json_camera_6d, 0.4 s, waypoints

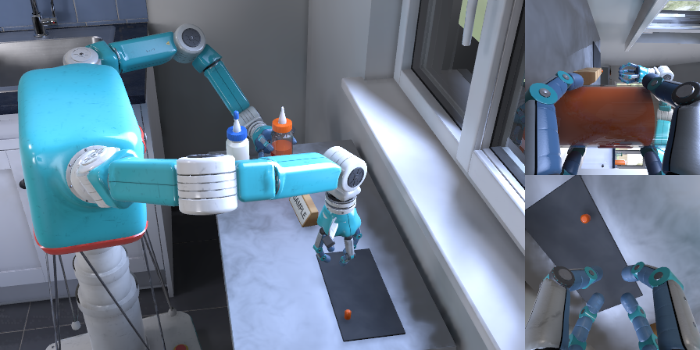R 154 163 1251, 2 82 58, -43 -51 74, 32, tips 0 -23 123, 22 0 123, 0 22 123, -22 0 123. L 51 -54 1646, 43 51 -75, 64 -76 -14, 80, tips 0 49 123, 48 0 123, 0 -45 123, -46 0 123. Base. Camera 968, -2 -82 -57
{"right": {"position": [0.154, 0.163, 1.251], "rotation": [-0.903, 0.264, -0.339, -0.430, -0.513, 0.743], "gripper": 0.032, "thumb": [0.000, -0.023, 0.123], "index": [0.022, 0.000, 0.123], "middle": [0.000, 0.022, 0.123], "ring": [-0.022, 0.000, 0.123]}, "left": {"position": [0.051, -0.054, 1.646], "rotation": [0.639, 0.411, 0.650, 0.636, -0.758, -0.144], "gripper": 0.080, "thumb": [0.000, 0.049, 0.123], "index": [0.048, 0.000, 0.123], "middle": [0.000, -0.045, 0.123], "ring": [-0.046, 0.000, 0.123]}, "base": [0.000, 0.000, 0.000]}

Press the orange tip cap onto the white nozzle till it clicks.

{"right": {"position": [0.172, 0.244, 1.219], "rotation": [-0.903, 0.265, -0.338, -0.429, -0.510, 0.746], "gripper": 0.032, "thumb": [0.000, -0.023, 0.123], "index": [0.023, 0.000, 0.123], "middle": [0.000, 0.023, 0.123], "ring": [-0.023, 0.000, 0.123]}, "left": {"position": [0.052, -0.054, 1.646], "rotation": [0.639, 0.411, 0.650, 0.635, -0.759, -0.144], "gripper": 0.065, "thumb": [0.001, 0.038, 0.122], "index": [0.019, -0.010, 0.118], "middle": [0.009, -0.018, 0.117], "ring": [-0.028, -0.010, 0.120]}, "base": [0.000, 0.000, 0.000]}
